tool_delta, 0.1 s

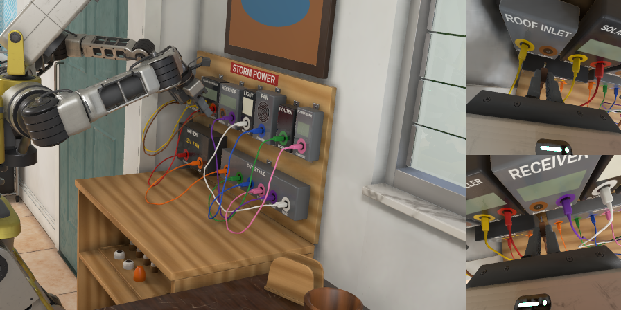R -52 391 1878, 55 77 32, 51 0 -86, 12. L -148 393 2046, 55 76 33, 52 -1 -85, 12. Base. Camera 665, 2 27 96, 100 -7 0

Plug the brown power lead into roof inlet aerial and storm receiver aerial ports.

R506500506500500500488 L505500504500500500488
